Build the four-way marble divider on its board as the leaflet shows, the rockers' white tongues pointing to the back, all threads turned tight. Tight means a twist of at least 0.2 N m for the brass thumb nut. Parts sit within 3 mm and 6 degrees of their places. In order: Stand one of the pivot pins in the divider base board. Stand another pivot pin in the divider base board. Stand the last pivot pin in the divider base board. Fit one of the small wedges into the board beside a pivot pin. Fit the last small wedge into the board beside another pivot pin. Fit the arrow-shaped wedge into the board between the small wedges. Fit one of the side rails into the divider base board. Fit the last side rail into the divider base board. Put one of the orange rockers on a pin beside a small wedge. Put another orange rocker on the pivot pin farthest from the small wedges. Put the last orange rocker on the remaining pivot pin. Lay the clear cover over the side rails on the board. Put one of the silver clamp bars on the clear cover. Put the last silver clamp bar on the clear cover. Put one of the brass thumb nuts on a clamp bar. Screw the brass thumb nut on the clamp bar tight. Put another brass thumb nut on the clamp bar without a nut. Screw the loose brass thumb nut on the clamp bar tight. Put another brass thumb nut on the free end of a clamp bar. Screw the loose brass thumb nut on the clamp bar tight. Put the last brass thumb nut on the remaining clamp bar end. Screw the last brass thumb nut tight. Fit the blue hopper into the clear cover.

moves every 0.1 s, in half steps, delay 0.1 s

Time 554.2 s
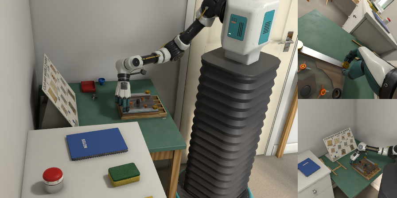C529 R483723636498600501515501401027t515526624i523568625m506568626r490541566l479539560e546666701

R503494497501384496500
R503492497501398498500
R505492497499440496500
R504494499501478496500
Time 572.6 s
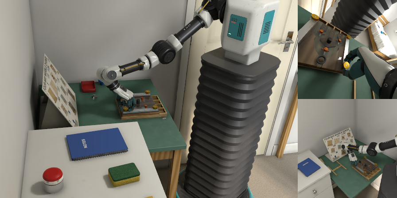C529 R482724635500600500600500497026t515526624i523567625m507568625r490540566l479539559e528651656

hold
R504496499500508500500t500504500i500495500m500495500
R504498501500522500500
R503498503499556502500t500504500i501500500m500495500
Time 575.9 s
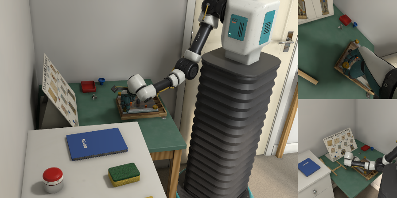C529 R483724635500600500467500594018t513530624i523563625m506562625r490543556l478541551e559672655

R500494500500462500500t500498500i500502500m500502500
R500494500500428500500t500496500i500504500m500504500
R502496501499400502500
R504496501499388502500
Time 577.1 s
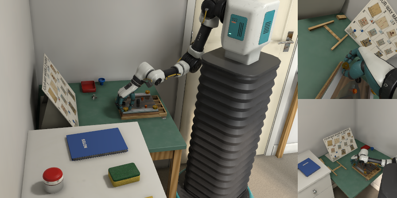C529 R483723635500600500408500460028t515525624i523569626m506568625r490541561l478539556e570678692

Rr500499503
Rl500500502
R502498501r500501501
Rt500505500i500494500m500495500r500501502l500500502
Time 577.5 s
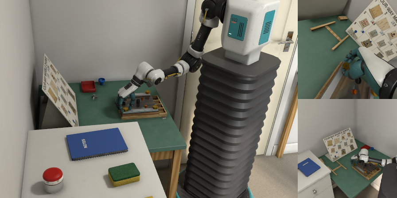C529 R483723635500600500409500459028t515525624i523569626m506568625r490539564l479539558e570678692

R502500501
Ri500494500m500495500
R502500501t500499500i500498500m500495500
Rt501515496i499492497m500494497r500500499l500500499
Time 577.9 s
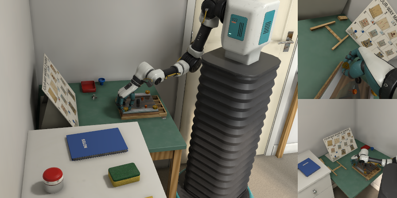C529 R483724635500600500409500459021t515528625i524564626m506564626r490540566l478539560e570678693

Rt504531488i498484494m500487493r500500497l501500497
Rt506544477i497477490m499480489
R503498499500502500500r500500497l501501497
R503498499500508500500i495477490r500500497l501500498
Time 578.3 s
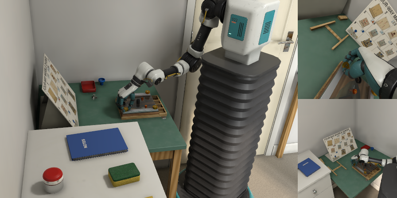C529 R483724635500600500409500459015t515531623i526561625m504562624r490540563l479539557e570678693

R499496497500514500500t506540479i493480491m501480490r500500497l500500498
R499496497502522501500r500500497l500500498
R498496499502530501500
R497496501502540501500i496478491r500501497l500501498
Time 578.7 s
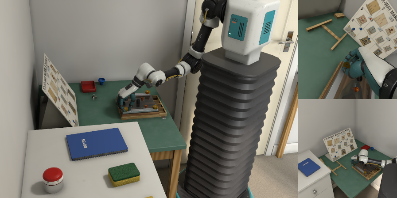C529 R483724635500600500405500470013t515532623i523561625m499560624r490540560l479540554e571679690

R497498501500546500500
R499498504502550501500
R499498504502548501500t504540479i498476490r499501498l500501498
R499498504502540501500
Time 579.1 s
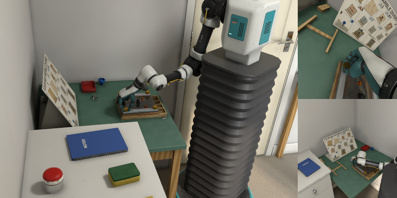C529 R483724634500600499400500500014t515532623i521562625m499560624r490541558l479541552e573680683

R500498506502524501500
Rt504540479i502476490m506481490r500502499
hold
Rt503540479i501475489
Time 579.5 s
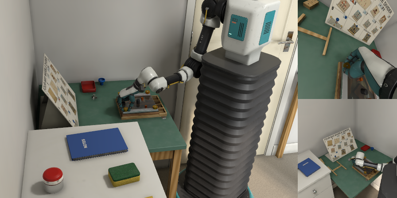C529 R483724634500600499401500513015t514532624i519563625m499560624r490543556l478541551e573680678

R500498506503504499500
R500496506502520501500
R498496506502538501500t502540478i491486493m505481489
R498496508502534501500m505479488
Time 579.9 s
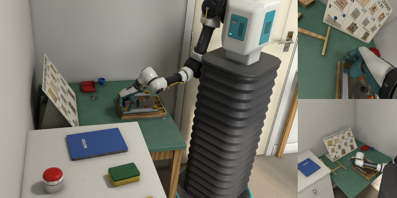C529 R483724634500600499402500521009t514533623i529553623m500560624r490543556l478541551e573680677

R498496508502518501500
Rt504538479i491483491m499476488
Rt504540479i491481491m498478490
hold
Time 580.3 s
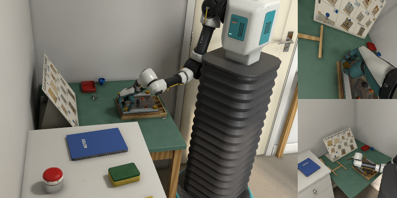C529 R483724635500600500406500533013t513532623i530556624m507563625r490543556l478541551e573680674

R499498502502508501500
R500498500500528500500t506541478i493479490m496481491
R500498500500546500500
R499498502500556500500t508541478m496479489
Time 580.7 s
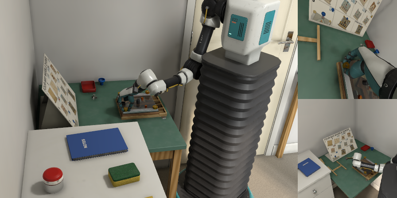C529 R483724635500600499410500544015t511531623i526558625m509564625r490543556l478541551e572679671

R501498504503546499500t511541478m496477488
R502498507503528499500
Rt517540479i495483492m497475488
hold
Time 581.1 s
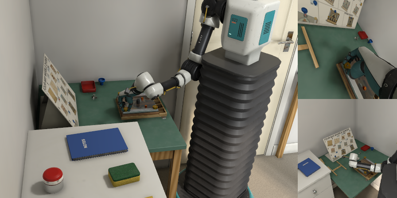C529 R482724634500600500424500565012t504533622i525555624m505565625r490543556l478541551e568677664

Rt520541478m500475487
R502496507500504500500i493483492m501475487
R502496507500520500500
R502496507500538500500t519541477i492482490
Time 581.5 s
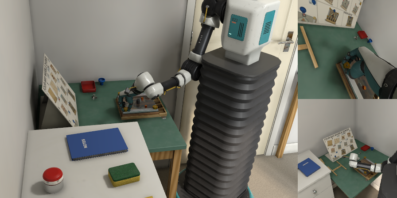C529 R483724634500600500425500566011t508532623i529553623m505564625r490543556l478541551e568677664

R503496505502536501500
hold
Rt520542476i496481490
Ri498482491
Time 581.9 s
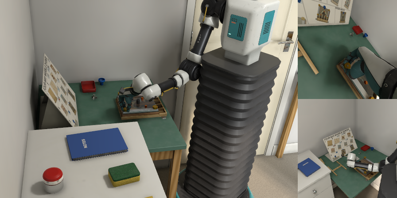C529 R482724634499600499437500578014t509531623i522557624m503564625r490543556l478541551e565676660

Rt503538479m502478489
R515492499t495507497i501489496m501493497
R508486488t493486507i497500500m500508503
R501482485t492483507i497502500m499514505
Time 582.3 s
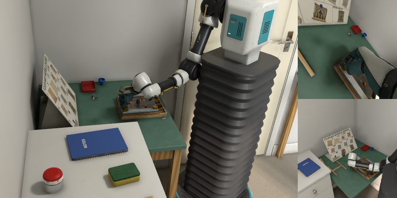C529 R482724637499600500438499579000t531555614i523557624m503552621r490543556l478541551e566676662

R499478489t492482506i498502499m499513503
R502480494t493479506i499505500m500510501r500499502l500499501
R501484498t494485504i501508501m503504501r500498504l500499503
R500488500t494489503i502507501r500497505l501497504
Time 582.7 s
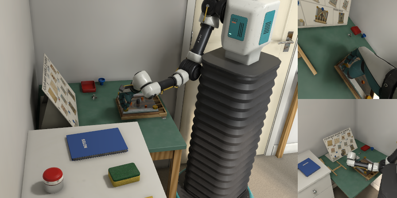C529 R482721634500600500438500579017t521534622i520562624m502568625r490542557l478541551e565676660

Ri503504501m503500500r500499506l501499505
Rt497497501
Rr500501503l500500502
Ri500501500r500500502l500500502
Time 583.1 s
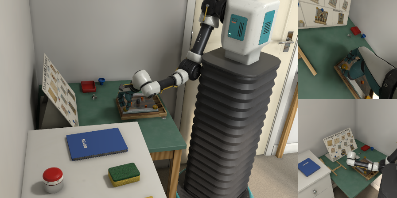C529 R482720635500600500438500579028t516525624i523568625m506569625r490541563l479539557e564675660

Ri500501500r500500502
R506498502500492500500l500500502
R509500505500478500500r500499501
R509500505500454500500r500499501
R505498504500430500500
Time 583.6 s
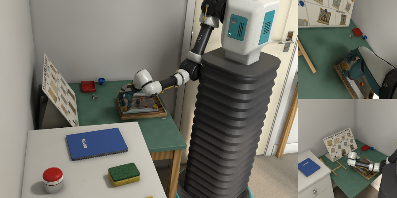C529 R483720635500600500431500572029t516525624i523569625m506569625r490540566l478539559e566676662

R504496501500416500500
R502498501500414500500
R503504499499442502500
R501512496499474502500
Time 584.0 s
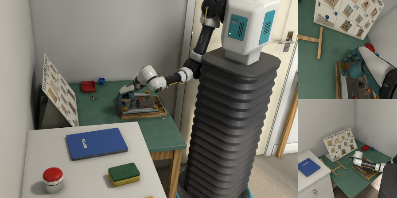C529 R483720635500600501403500526029t516525624i523569625m506569625r490540566l478539559e572679674

R502516494
R501514496
hold
hold
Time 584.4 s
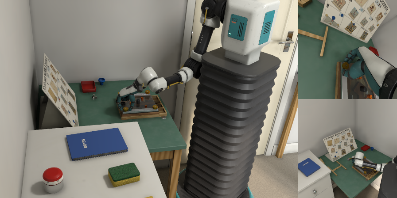C529 R483724635500600500402500520029t516525624i523569625m506569625r490540566l478539559e573680676

hold
R501498498t499505500i500495500m500495500
R501500498
Rt500505500i500495500m500495500
Rt500499500i500495500m500495500
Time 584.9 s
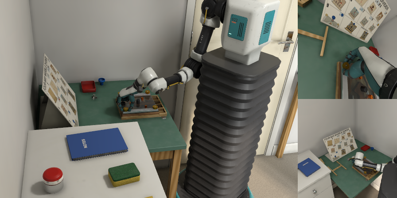C529 R483724635500600500402500521022t515528625i523565625m506565625r490540566l478539559e573680676

Ri500495500m501500500
Rt500502500i500499500m500499500
R503498499500502500500t502520494i499493497m500492496r500500499l501500499
R503498499500506500500t504533487i498487494m499485493r500500497l501500497
R501498498500510500500t504533486i498485494m499485493
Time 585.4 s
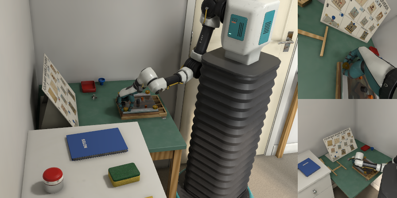C529 R483724635500600500402500521019t515528625i524562626m506563625r490540566l478539559e573680676

R500496500500518500500m499484493r500500497l501500497
R500496500500528500500t503531487r500500497l501501498
R500496500500536500500t504535485i497484494m499482492r500500497l501501498
R501496503500542500500t506539481i496482493m499479490r500500497l500500498
